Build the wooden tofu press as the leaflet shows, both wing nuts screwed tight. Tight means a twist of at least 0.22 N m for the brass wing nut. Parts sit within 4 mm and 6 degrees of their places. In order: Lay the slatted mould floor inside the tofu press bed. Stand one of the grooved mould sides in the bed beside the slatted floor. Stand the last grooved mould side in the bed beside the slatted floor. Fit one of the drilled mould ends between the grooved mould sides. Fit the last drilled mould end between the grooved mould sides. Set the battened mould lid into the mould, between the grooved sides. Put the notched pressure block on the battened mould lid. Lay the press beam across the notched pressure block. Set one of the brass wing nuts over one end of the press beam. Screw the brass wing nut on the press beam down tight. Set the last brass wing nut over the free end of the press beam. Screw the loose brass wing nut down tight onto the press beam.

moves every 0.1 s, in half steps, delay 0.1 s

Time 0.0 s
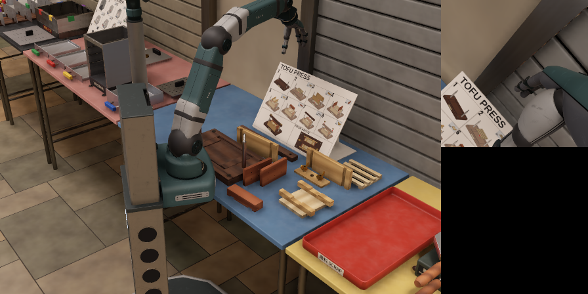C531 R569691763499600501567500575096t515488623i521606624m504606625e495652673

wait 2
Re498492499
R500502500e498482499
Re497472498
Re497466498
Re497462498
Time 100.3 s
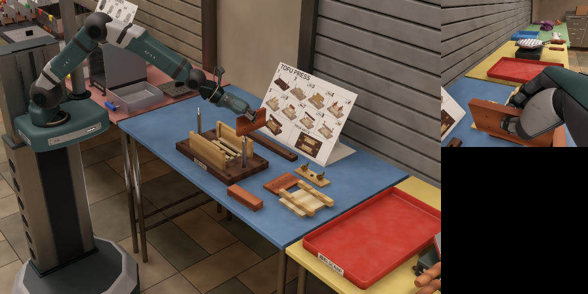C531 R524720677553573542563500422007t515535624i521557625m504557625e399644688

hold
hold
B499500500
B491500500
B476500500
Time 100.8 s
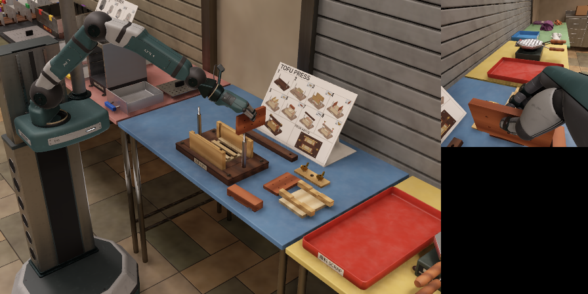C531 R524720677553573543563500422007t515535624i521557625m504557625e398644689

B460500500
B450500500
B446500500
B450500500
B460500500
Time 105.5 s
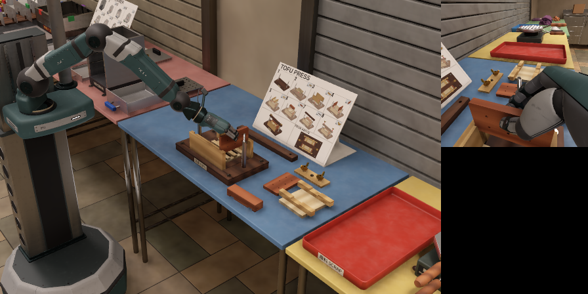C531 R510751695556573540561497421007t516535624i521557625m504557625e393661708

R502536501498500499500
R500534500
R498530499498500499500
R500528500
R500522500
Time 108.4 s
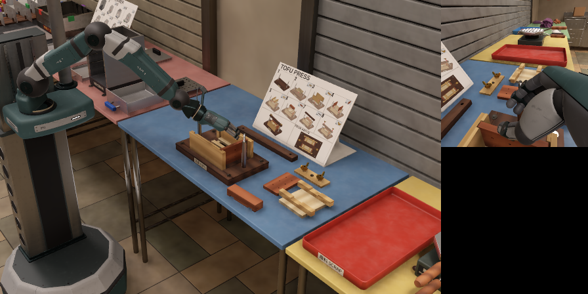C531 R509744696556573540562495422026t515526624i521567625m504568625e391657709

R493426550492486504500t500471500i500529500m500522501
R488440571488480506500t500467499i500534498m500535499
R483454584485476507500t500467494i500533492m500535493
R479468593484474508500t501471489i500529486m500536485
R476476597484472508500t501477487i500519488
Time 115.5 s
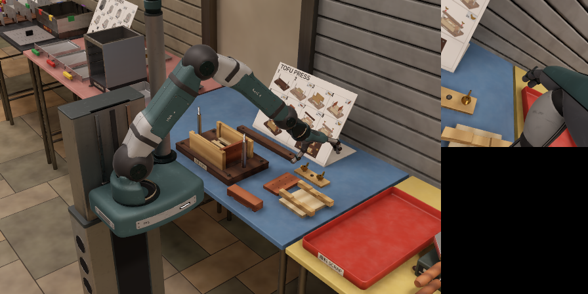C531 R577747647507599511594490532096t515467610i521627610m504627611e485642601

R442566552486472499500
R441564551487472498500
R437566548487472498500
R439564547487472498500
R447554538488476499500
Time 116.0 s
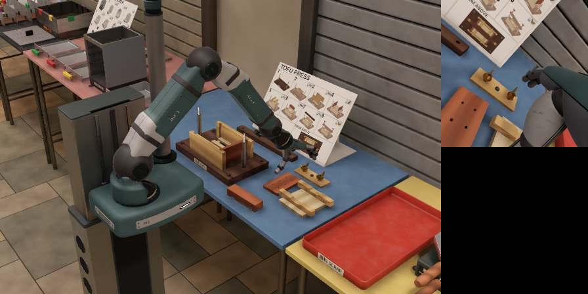C531 R562764660506600500583495556096t515467610i521627610m504627611e487647610

R460540528493482500500
R477522515496490499500
hold
R498500503
hold
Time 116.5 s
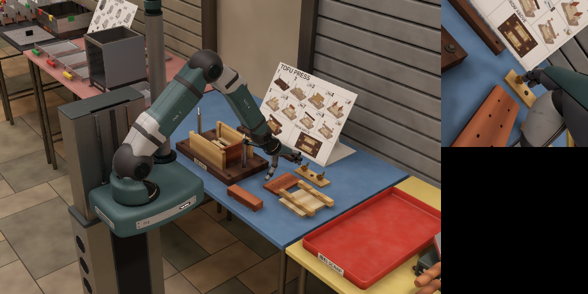C531 R554774666508600494574498567096t515467610i521627610m504627611e488651616

hold
hold
R501530498
R504558498
R504564498
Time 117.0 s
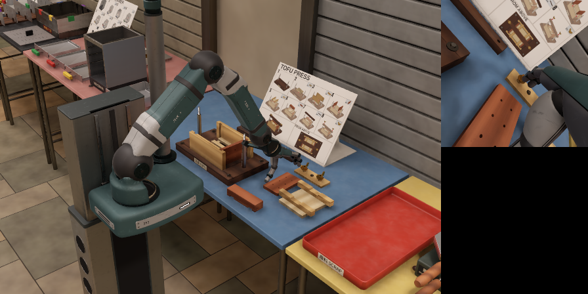C531 R554777666507600494574498567096t515467610i521627610m504627611e489652616

R503546500
R498524499
hold
hold
Rt500503502i500493505m500495504
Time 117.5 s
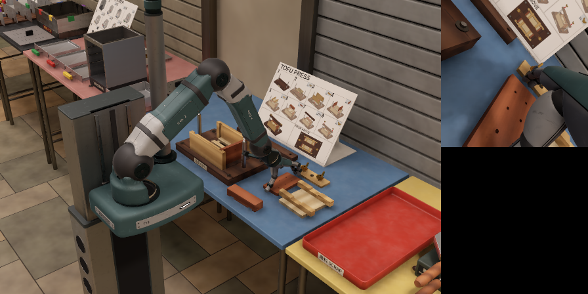C531 R554785666508600494574498567096t515467610i521627610m504627611e493658619

Rt500505504
R500500500m500495504
Ri500495504m500495504
Rt500502501i500495503m500495503
Rt500496497i500499501m500495504
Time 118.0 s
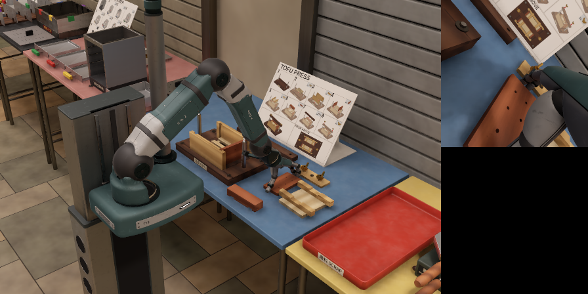C531 R554785666508600494574498567096t515472614i521619616m504619617e493658619

Ri500501499m500495503
Rm500495503
Ri500501499m500495503
Rm500495503
Rm500494503
Rm500493503
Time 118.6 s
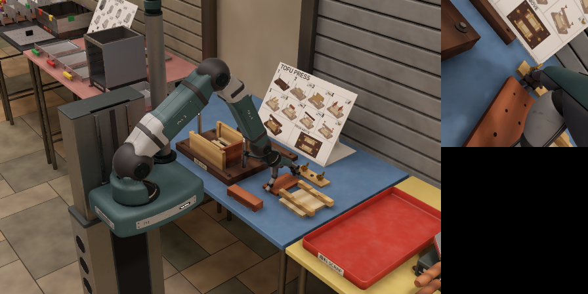C531 R554785666508600495574497567096t515468611i521619616m504614622e493658619

Rm500493503
Rm500493503
Rm500493503
Rm500492502
Rm500491502
Rt500502502i500499501m500495501
Rt500506504i500496502m500494501
Rt500510506i500493503m500492502
Rt500508504
Rt500507504i500495503m500488503
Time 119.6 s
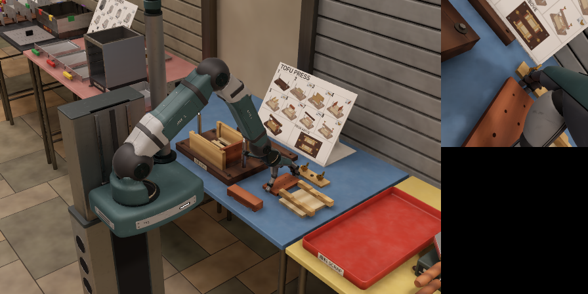C531 R554785666508600495574497567096t515472614i521616617m504613623e493658619

Ri500494503
Rt498504502m501487503
hold
R500504500
R500496500t497502500
R500486500m501485503
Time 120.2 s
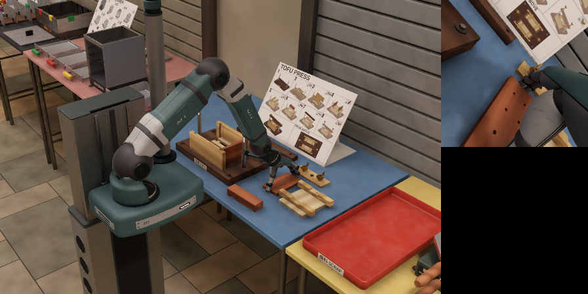C531 R554785666508600494574498567096t516475616i521616618m504615623e493658619

R500476500
R500472500
R500482500
hold
R500498500
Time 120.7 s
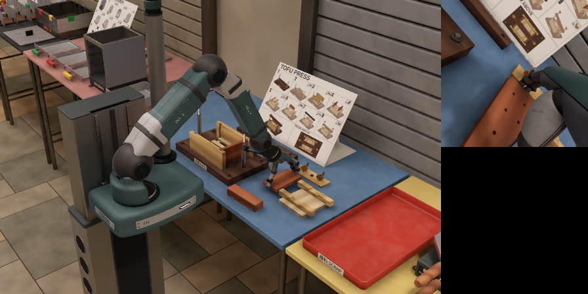C531 R554780666508600494574498567096t516474616i521616618m504615623e491655618

hold
hold
Ri500492503m500485503
R502488497
R505470494500502500500
R513450479500506500500
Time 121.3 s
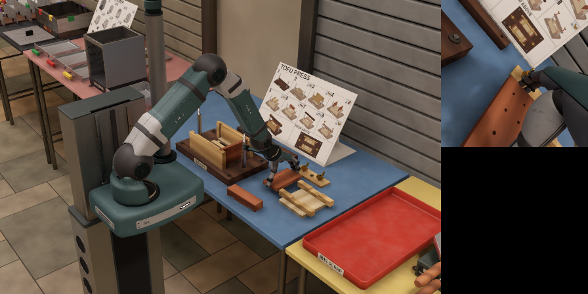C531 R554778665508600494574498567096t516474616i521615618m504614623e491654618

R526438457500510500500
R536430440500514500500
R538428434500516500500
R537428433500516500500
R535428432499514502500
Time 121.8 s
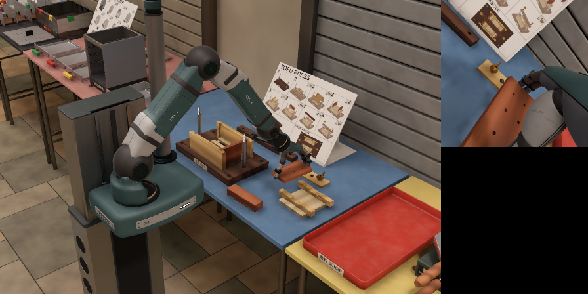C531 R562760651507600494582498558096t516474616i521615618m504614623e485643606

R534428430499514502500
R532428429500514500500
R530428428500516500500
R529428427500516500500
R527428426500516500500
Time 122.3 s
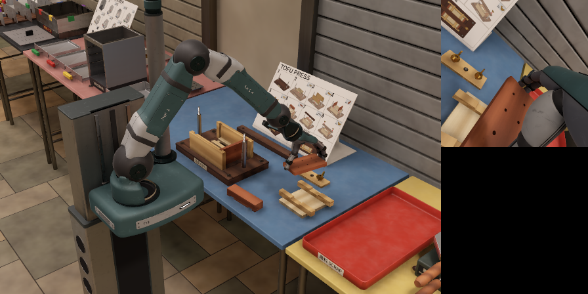C531 R569743636506600493588498547096t516474616i521615618m504614623e480637597

R524428426500514500500
R523428425499514502500
R520430425499514502500
R516436430500514500500
R512448442500512500500
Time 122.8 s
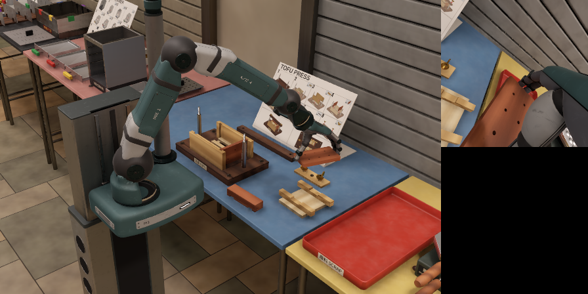C531 R575724616504600493594498534096t516474616i521615618m504614623e471630588

R508464461
hold
hold
R500500497500500500500
hold
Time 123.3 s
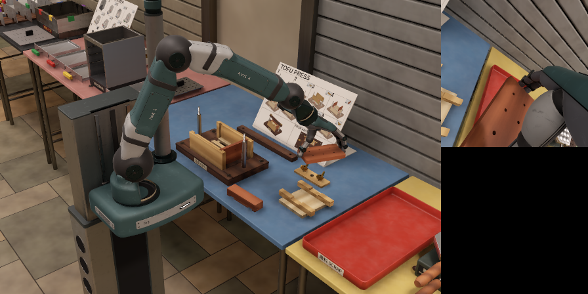C531 R576719611504600492595499531096t516474616i521615618m504614623e469630586

hold
R500500500
B498500500
B493500500
B487500500
B482500499
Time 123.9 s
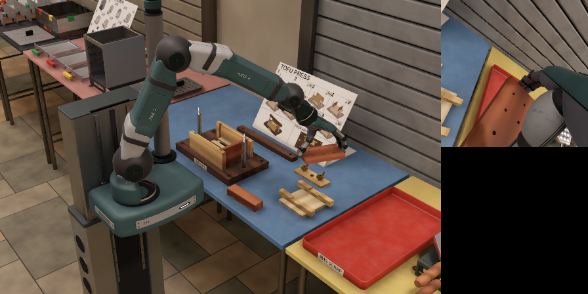C531 R576719611504600492595499531096t516474616i521615618m504614623e469630587

B477500499
B472500499
B468500499
B463500499
B458500499
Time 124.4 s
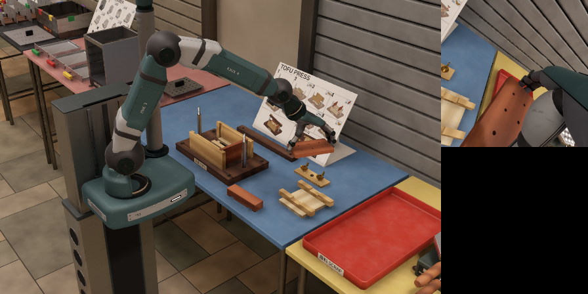C531 R567719622504600492595499531096t516474616i521615618m504614623e458630600

B453500499
B449500498
B446500498
B442500498
B438500498
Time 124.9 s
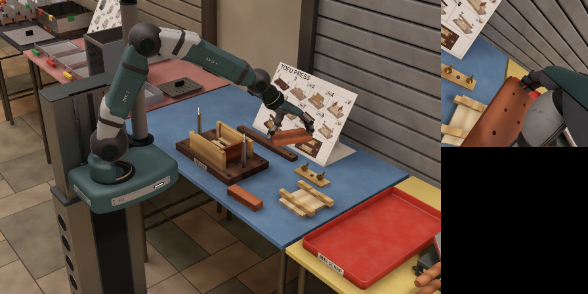C531 R551719642504600492595499530096t516474616i521615618m504614623e442630620

B435500498
B433500498
B430500498
B428500498
B425500498
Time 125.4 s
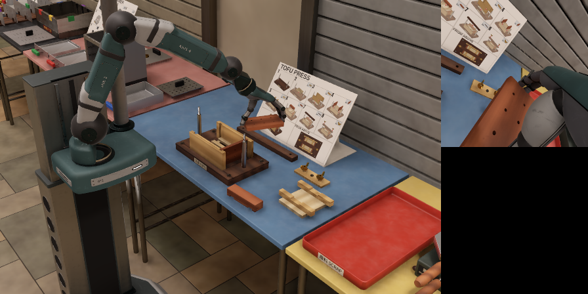C531 R532719665504600492595499530096t516474616i521615618m504614623e425630642

B424500498
B422500497
B422500497
B422500497
B422500498
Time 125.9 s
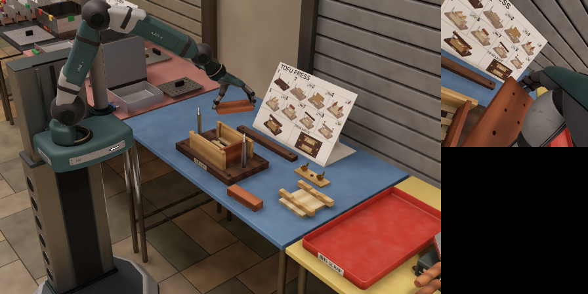C531 R505719698504600492596499529096t516474616i521615618m504614623e395630679

B421500498
B421500498
B422500497
B424501497
B426501497
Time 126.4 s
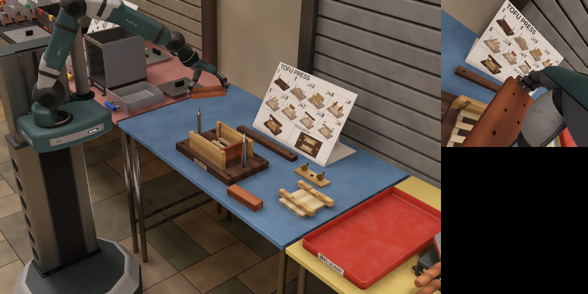C531 R481719729504600492596499528096t516474616i521615618m504614623e371630711

B428500499
B430500501
B431500499
B434500498
B438500498
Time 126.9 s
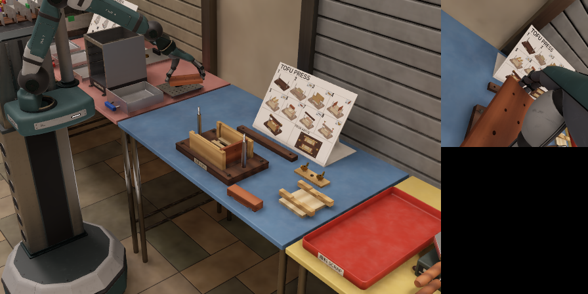C531 R461719755504600492596499528096t516474616i521615618m504614623e353630734

B442500498
B445500498
B449500498
B453500499
B458500499
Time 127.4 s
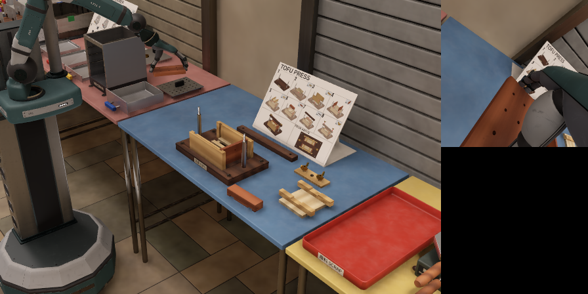C531 R443719778504600492596499527096t516474616i521615618m504614623e335630758

B462500499
B467500499
B471500499
B477500499
B482500499
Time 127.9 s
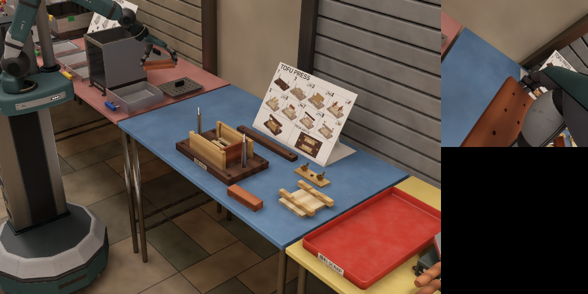C531 R431719794504600492596499527096t516474616i521615618m504614623e323630775

B487500500
B492500500
hold
hold
R501518481500504500500
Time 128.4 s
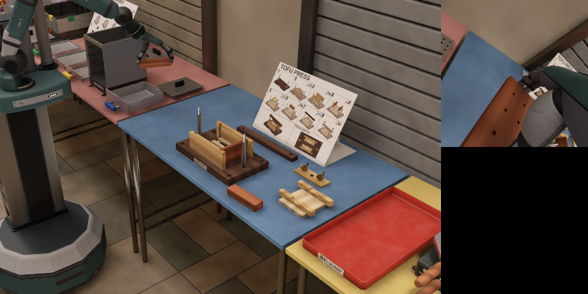C531 R428719798504600492596499526096t516474616i521615618m504614623e321630778

R502538464500508500500
R503560445500512500500
R504572431500514500500
R501580424500516500500
R499580423500516500500
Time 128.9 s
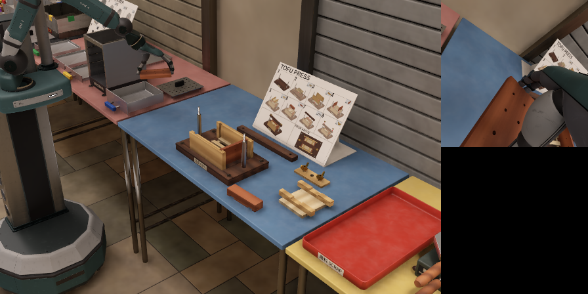C531 R429732786503600492598499518096t516474616i521615618m504614623e327632775

R497582423500516500500
R495582422500516500500
R492580422498516499500
R491580421498516499500
R489580423498516499500
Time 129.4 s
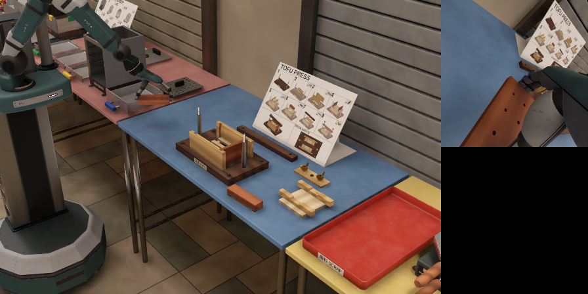C531 R428753767502600492600499504096t516474616i521615618m504614623e338639769

R487582423500516500500
R483582425500516500500
R481580427500516500500
R483568438498512499500
R488550452498510499500
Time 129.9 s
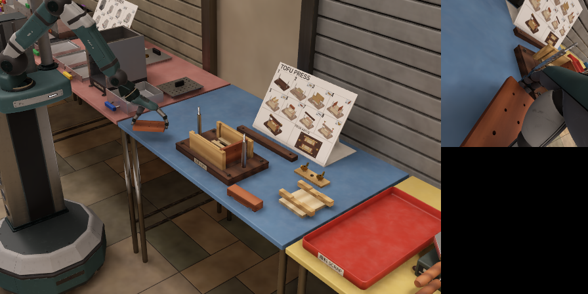C531 R424775748501600493599499490096t516474616i521615618m504614623e348649760

R493526472
hold
hold
hold
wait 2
R498498499
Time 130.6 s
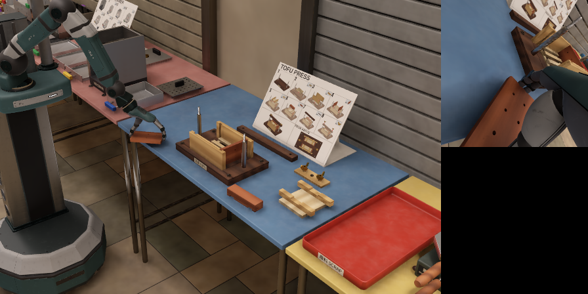C531 R423779743501600492599498487096t516474616i521615618m504614623e350651758

hold
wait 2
R498512503
R496524505501500498500
R496528505
R500520503
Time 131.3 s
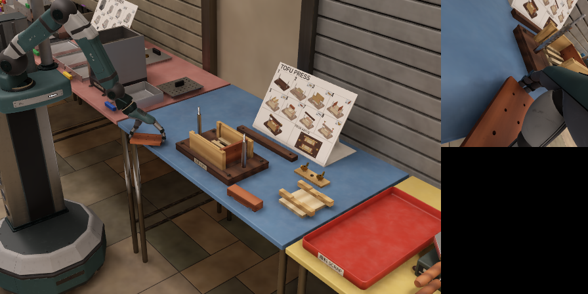C531 R422783744501600492599498486096t516474616i521615618m504614623e352654758

R499510502
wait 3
Rt497502501i500493503m501489503
Rt499501500i500498501m500496501
Rt500499499i500501499m500501499
Rt499497498i500503498m500503498
